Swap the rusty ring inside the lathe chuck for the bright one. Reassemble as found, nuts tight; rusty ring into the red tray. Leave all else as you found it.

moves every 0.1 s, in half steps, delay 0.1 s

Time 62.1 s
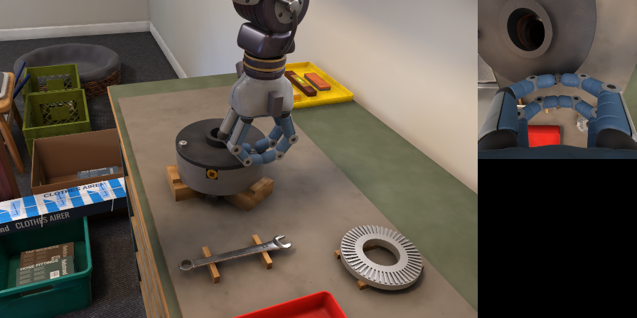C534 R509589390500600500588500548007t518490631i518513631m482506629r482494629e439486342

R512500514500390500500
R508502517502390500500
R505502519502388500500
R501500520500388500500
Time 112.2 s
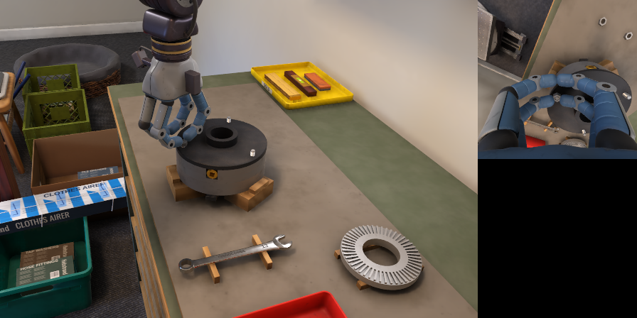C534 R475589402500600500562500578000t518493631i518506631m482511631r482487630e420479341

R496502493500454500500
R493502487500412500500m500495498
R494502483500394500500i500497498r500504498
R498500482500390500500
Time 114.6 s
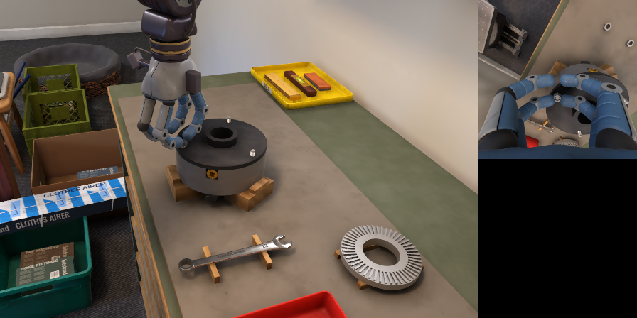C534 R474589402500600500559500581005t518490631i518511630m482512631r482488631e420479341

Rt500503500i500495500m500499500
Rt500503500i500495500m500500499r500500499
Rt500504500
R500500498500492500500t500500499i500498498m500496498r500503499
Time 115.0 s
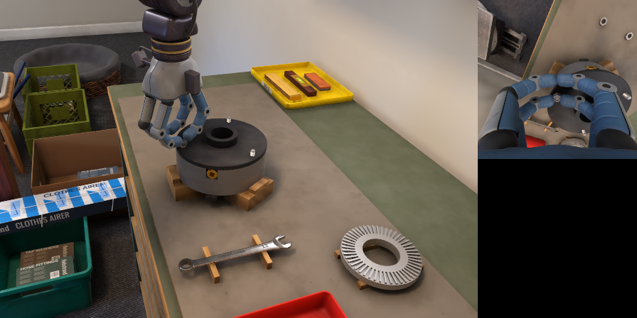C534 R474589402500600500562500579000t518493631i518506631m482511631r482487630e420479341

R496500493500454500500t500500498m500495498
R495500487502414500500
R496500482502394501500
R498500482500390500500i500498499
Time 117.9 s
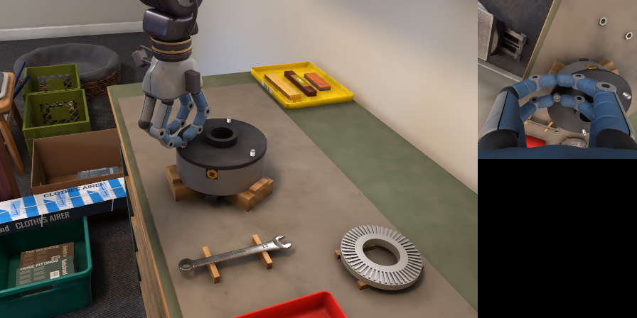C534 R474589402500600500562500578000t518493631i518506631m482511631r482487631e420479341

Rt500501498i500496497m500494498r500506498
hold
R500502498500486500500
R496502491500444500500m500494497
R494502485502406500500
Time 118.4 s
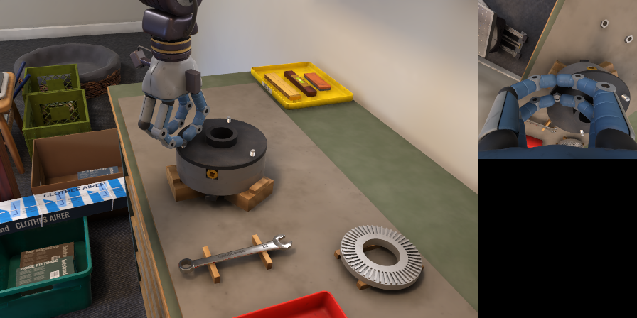C534 R474589402500600500554500584000t518493630i518506630m482511632r482487631e420479341

R496502482502392500500
R500502482500390500500
R504502483500388500500
R506502484500388500500
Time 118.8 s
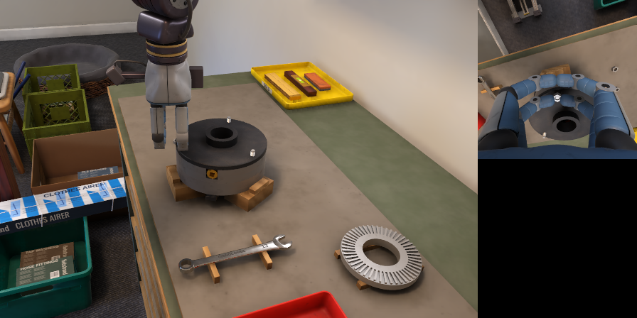C534 R473589398500600500477500597000t518493630i518506630m482511632r482488631e419478339

R509502486500390500500
R514500488500390500500
R517500492500390500500
R515502494500404500500r500505498
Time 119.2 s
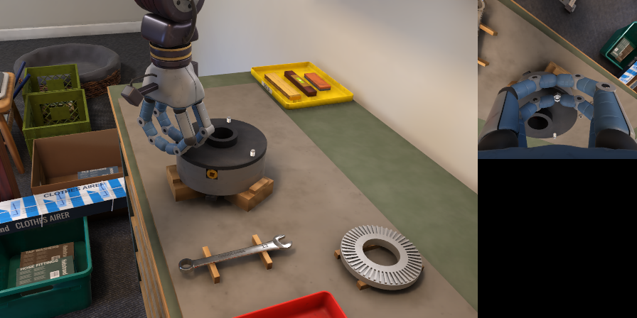C534 R476589395500600500412500548000t518493630i518506630m482511632r482488631e419477337

R508502498500444500500t500499499i500501499m500497498r500502498
R500502502500496500500t500494500i500506500m500502499r500499499
R493502504500554500500t500492501i500509500m500504499r500497499
R487500507498594500500t500494501m500505500r500497500
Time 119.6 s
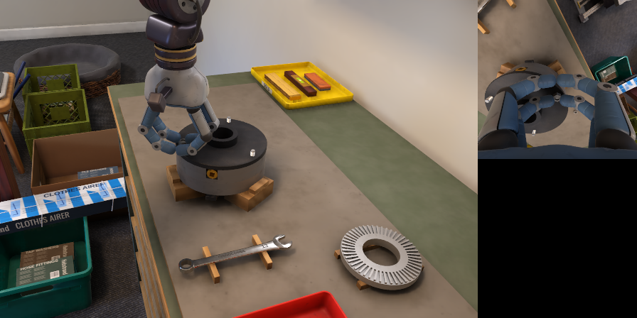C534 R477589395500600500403500524003t518490630i518508630m482511631r482487630e420478337

R486498510498608500500t500497500
R489500513500610500500m500501500
R491500514500612500500
R494500516500612500500i500501500
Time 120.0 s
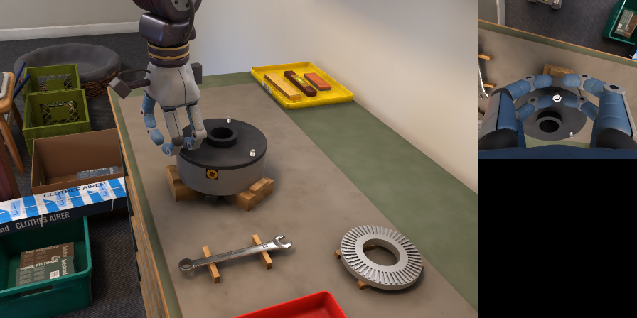C534 R474589397500600500450500587014t518485630i518515630m482515631r482485631e419477338

R497500515500612500500
R502500516498610500500t500503500i500498500m500497500r500502500
R504500516498610500500t500505500i500495500m500495500r500505500
R505500513500598500500m500495500
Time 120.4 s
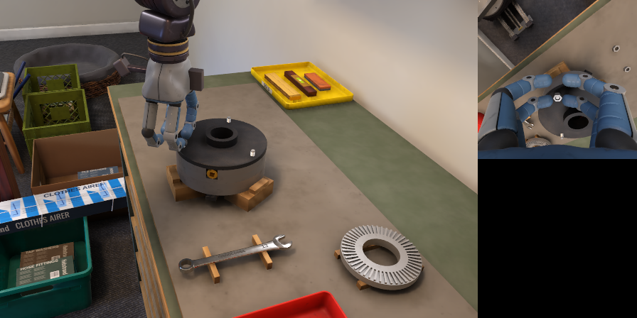C534 R474589400500600500531500595012t518486630i518514630m482514631r482485631e419478340

R504500507502556500500t500504500i500495500m500495500r500505500
Rt500503500i500495500m500500499r500502500
R500500500500500500500t500503500i500495500r500500499
Rt500503500i500495500m500500499r500500499
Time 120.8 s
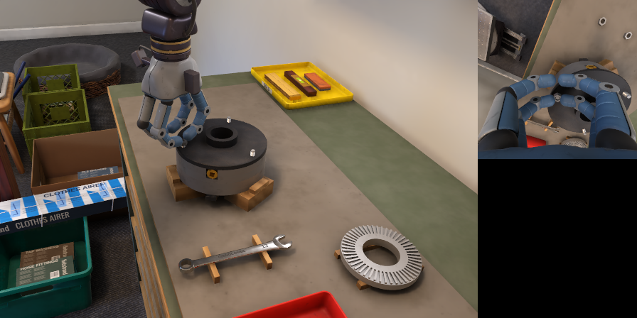C534 R474589402500600500562500578001t518491630i518508631m482512631r482488631e420479341

Rt500504500
R500500498500484500500t500500499i500498499m500498499r500503499
R496500491500444500500t500501498i500497497m500496498r500505498
R495500487500410500500
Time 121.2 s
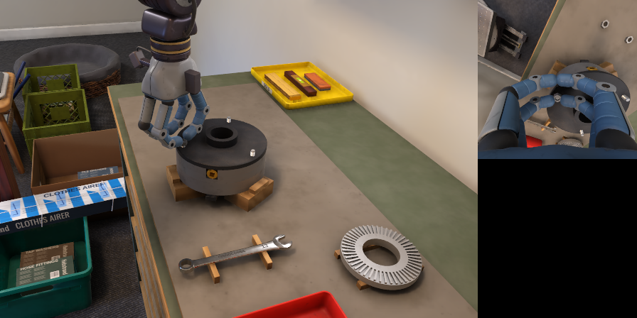C534 R474589401500600500553500585000t518493631i518506631m482512630r482488631e420479341

R496500484500394500500i500497498r500505498
R500500484500390500500
R504500483500388500500
R506500484500388500500
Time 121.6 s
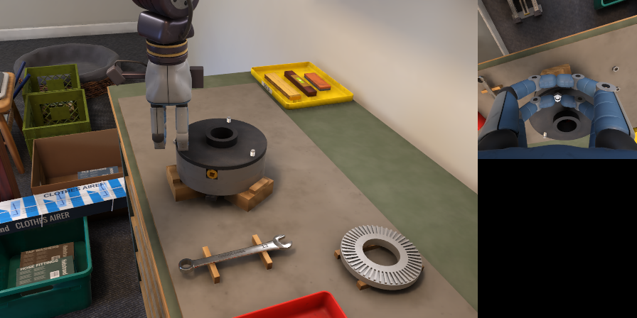C534 R474589398500600500477500597000t518493630i518506630m482512630r482488631e419478339

R509500487500390500500
R512500489500390500500
R515500492500388500500
R513500495500402500500t500501500i500498499
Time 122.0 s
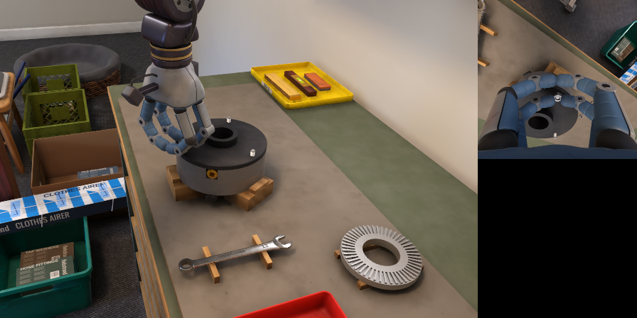C534 R476589395500600500412500548000t518493630i518506630m482512630r482488631e419477337

R508500498500444500500t500498500i500501500m500498499r500502499
R500500500500496500500t500494501i500507501m500501500r500498500
R493500504500554500500t500493501i500509501m500503500r500497500
R487500507500594500500m500504500r500496499
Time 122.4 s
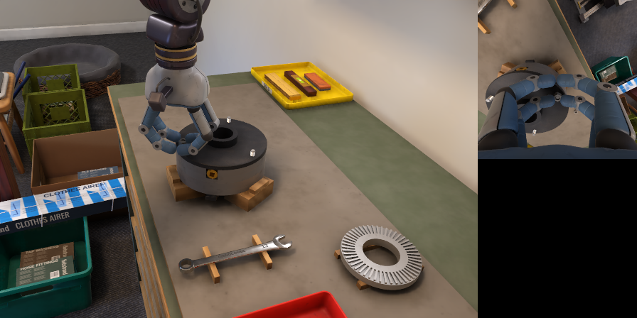C534 R477589395500600500403500524004t518489630i518509630m482512630r482488631e420478337

R486500510500608500500t500497500i500505500m500503500r500497500
R486500512500610500500r500499500
R491500514498612500500
R495500515499612502500
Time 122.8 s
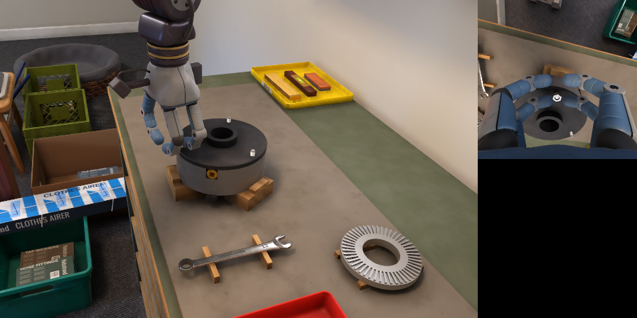C534 R474589397500600500450500587014t518485631i518515631m482515631r482485631e419477338

R498500517500610500500
R500500516500610500500t500503500i500497500m500498500r500502500
R504500516500612500500t500506500i500495500m500495500r500505500
R505500513500598500500i500495500r500505500
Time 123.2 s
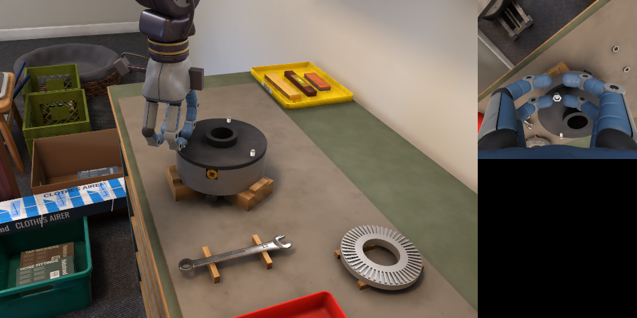C534 R474589401500600500532500595012t518486631i518514631m482515631r482486631e420478340

R504500507500554500500t500504500i500495500m500495500r500505500
Rt500503500i500495500m500495500r500500499
Rt500503500i500495500m500500499
Rt500504500i500495500m500500499
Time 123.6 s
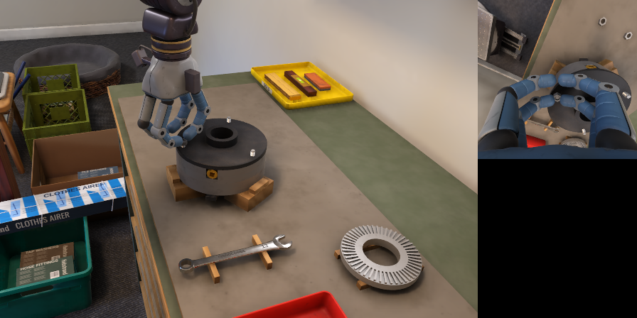C534 R475589402500600500562500578000t518492631i518508631m482511631r482487631e420479341

Rt500499499i500499499m500498499r500502499
Rt500500498i500497497m500495498r500504498
Ri500498497
Rt500503498i500495497m500493497r500507497
R497500497500486500500t500505498i500492496m500489495r500510495
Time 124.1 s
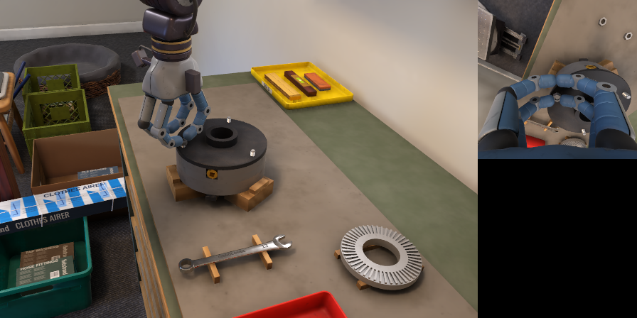C534 R475589402500600500562500579000t518492630i518506629m482511631r482487631e420479341

R494500491500444500500t500501500i500499499m500495498r500504498
R492500485500408500500i500499500m500495498
R496500482500394500500r500504498
R500500482500390500500
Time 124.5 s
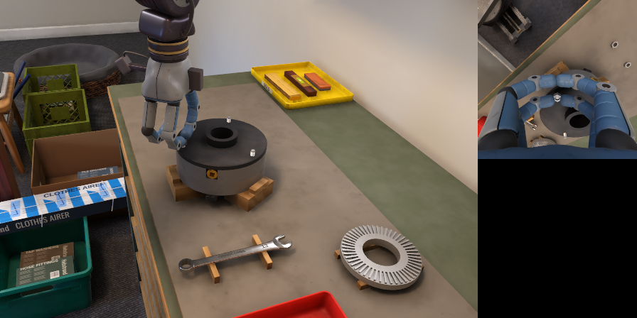C534 R473589400500600500518500598000t518493630i518506630m482511631r482488631e419478340

R502502483500390500500
R506502484500390500500
R509500486500390500500
R512500489500390500500
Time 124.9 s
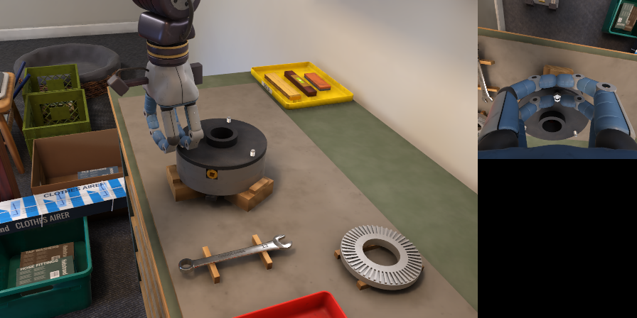C534 R474589396500600500439500579000t518493630i518506630m482511631r482488631e419477338

R515500492500390500500
R515500494500402500500i500499499
R508502498500444500500t500498500i500502500m500498498r500502499
R500502500500496500500t500494501i500507501m500502499r500499500
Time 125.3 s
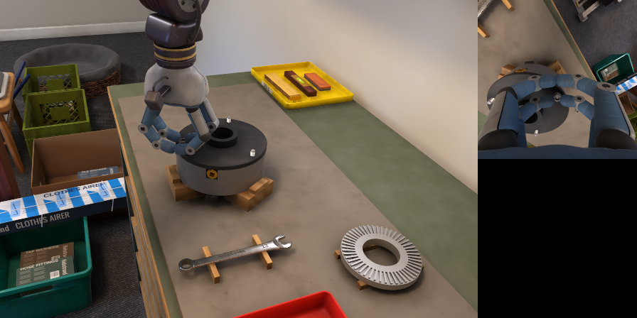C534 R477589394500600500402500518000t518492630i518506630m482511631r482488631e420477337

R493500504500554500500t500493501i500509501m500504500r500497500
R487500507500594500500m500505500
R486500510498608500500t500497500m500503500
R488500511498610500500
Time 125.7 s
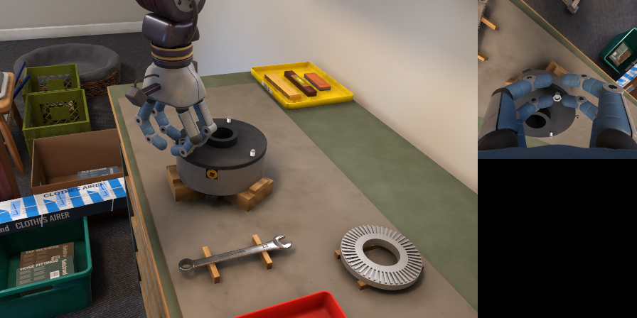C534 R475589395500600500420500559013t518486631i518514631m482515631r482485631e419477337

R491500514500612500500
R494500516500612500500
R498500517500610500500
R500500516500610500500t500504500i500497500m500498500r500503500
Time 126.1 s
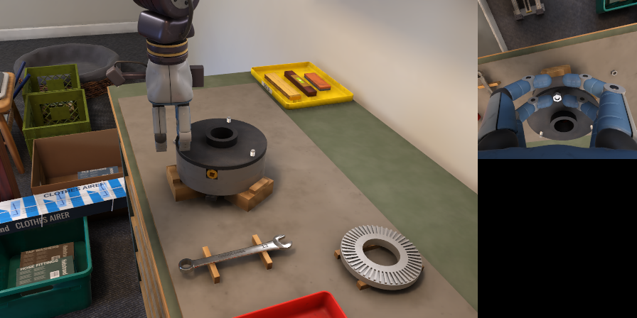C534 R473589399500600500490500600015t518485631i518515631m482515631r482485631e419478339

R504500516500610500500t500506500i500495500m500495500r500505500
R505500513500598500500t500506500i500495500r500505500
R504500507500556500500t500504500i500495500m500495500r500505500
Rt500503500i500495500m500499500r500500499
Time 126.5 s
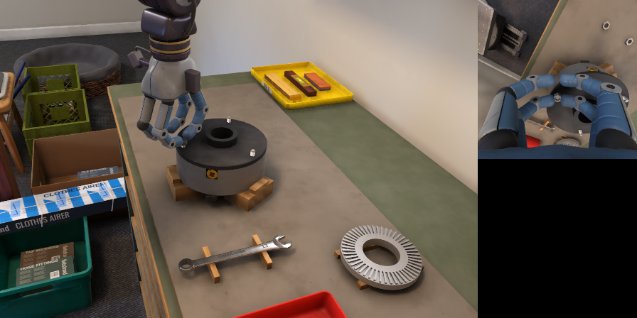C534 R474589402500600500560500580004t518491631i518511631m482512631r482488631e420479341

Rt500503500i500495500
Rt500504500i500495500m500500499
R500500498500498500500t500500499i500498499m500497499r500503499
R499500496500484500500t500501498i500497497m500495497r500505498
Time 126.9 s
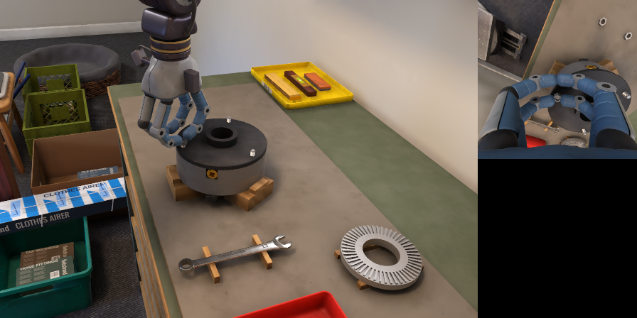C534 R474589402500600500562500578000t518494631i518507632m482512631r482488630e420479341

R496500491500442500500t500500498m500495498r500504499
R495500487500404500500i500498498
R498500484500390500500
R500500484500386500500
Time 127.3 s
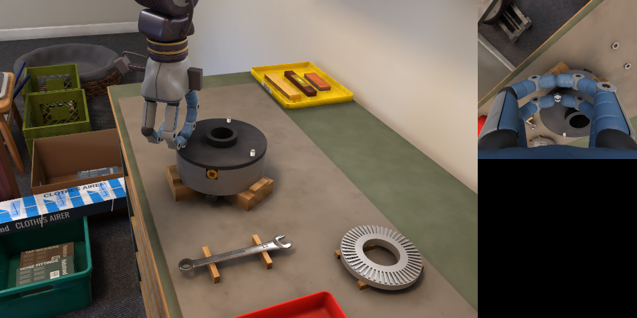C534 R473589400500600500516500599000t518493630i518506630m482512631r482488631e419478340

R504500483500384502500r500504498
R506500484500384502500
R511500487500384500500
R514502488500384500500
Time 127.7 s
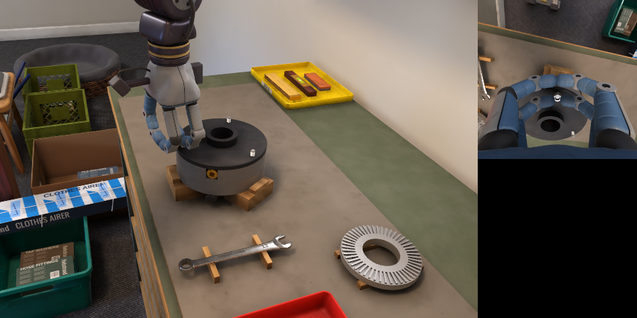C534 R474588396500600500435500576000t518493630i518506630m482511631r482488631e419477338

R515500492502384500500
R518500496502384500500
R518500500500384500500
R515498503500398498500
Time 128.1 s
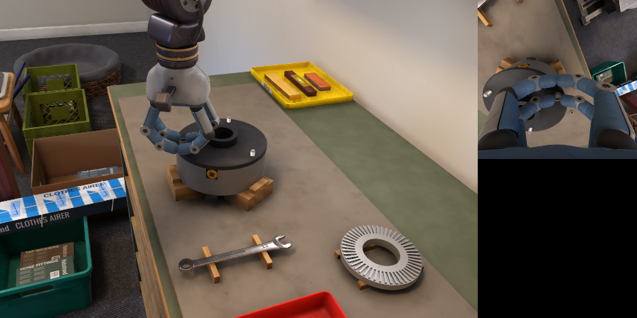C534 R478588395500600500400500499000t518493630i518506630m482511631r482488631e420478337

R509492502500442498500
R502486501500482500500
R500484500
R500486500
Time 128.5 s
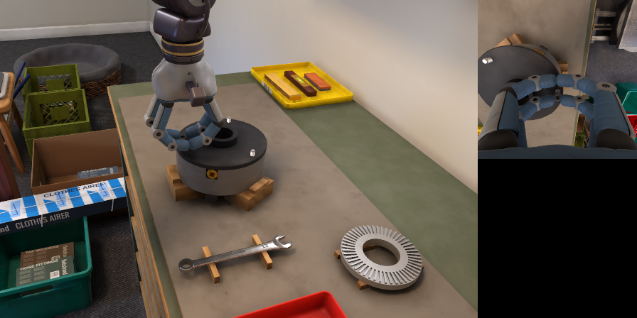C534 R480586395500600500407500463000t518493630i518506630m482511631r482488631e421478338

hold
hold
R492502508500502500500
R480502521500506500500
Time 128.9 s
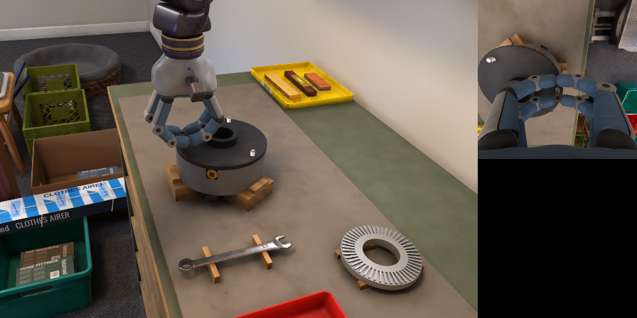C534 R479585395500600500407500463000t518493630i518506630m482511631r482488631e420478337

R464504539500512500500
R451506555500518500500
R444514565500520500500
R442522567500520500500
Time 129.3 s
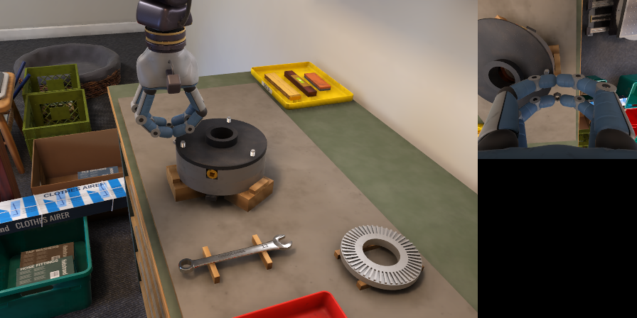C534 R471586405500600500404500473000t518493630i518506630m482511631r482488631e419478340

R448534560500518500500
R458546547500514500500
R467558535500510502500
R475568526502508501500
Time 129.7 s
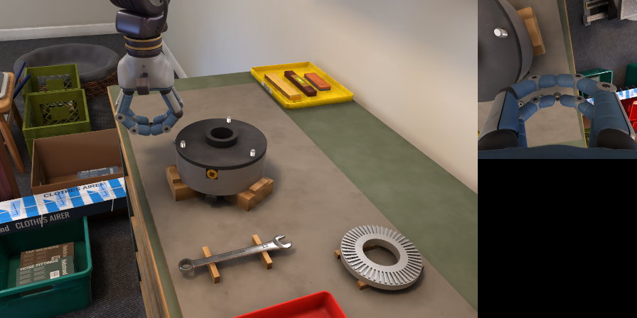C534 R460595417500600499401500485000t518493630i518506630m482511631r482488631e418481349

R486572518502506500500
R492568510
R497550503
R500530500
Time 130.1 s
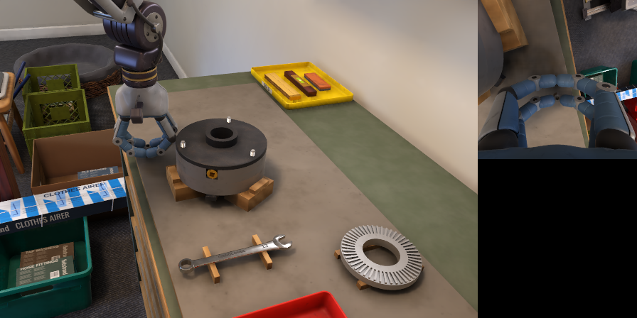C534 R457610420500600500401500488000t518493630i518506630m482511631r482488631e421485358

R500512500
hold
Rm500496498
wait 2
Rt500498500i500502499m500499498r500502498
Rt500493501i500508500m500503499r500498499
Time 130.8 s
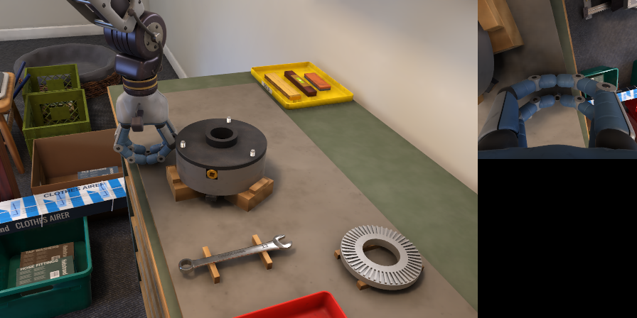C534 R457612420500600500401500488000t518492630i518506630m482511631r482488631e422487359

Rt500490502i500511501m500506500r500495500
Rt500492500i500510501m500506500r500494500
hold
Rm500502500r500498500
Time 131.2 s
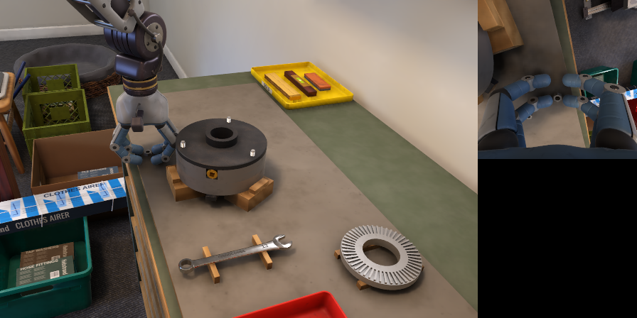C534 R457612420500600500401500488017t518483631i518516630m482517630r482484630e422487359

R500498500t500499500
R500486500
R502468500500502500500
R504442499500508500500
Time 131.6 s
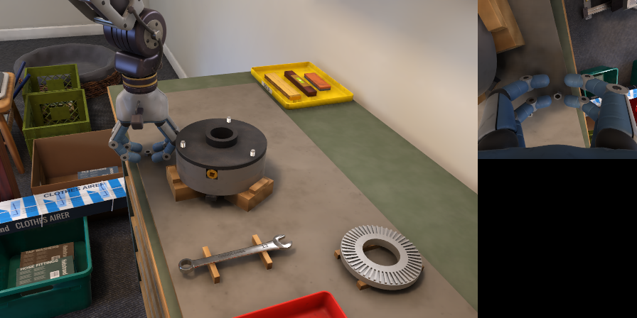C534 R457610420500600500401500488020t518482630i518518630m482518630r482482630e421486359

R508420498500514500500
R513416495500524500500
R520424491500536500500
R528436487498552500500
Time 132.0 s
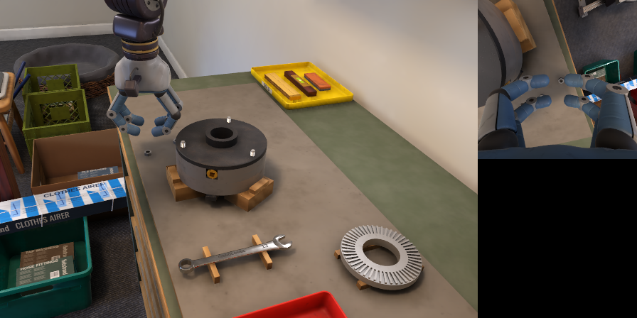C534 R460594419500600501400500503020t518482630i518518630m482518630r482482630e418482352

R534448486498562500500
R538462485500568500500
R536472487500566500500
R527480492500550500500
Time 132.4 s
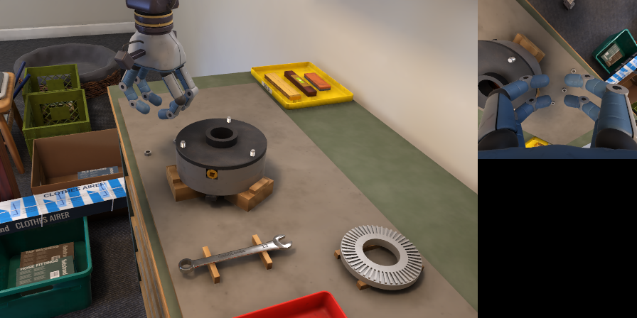C534 R467583416500600500413500548020t518482630i518518630m482518630r482482630e418480347

R515488494500532500500
R507494496
R504500499500504500500
hold
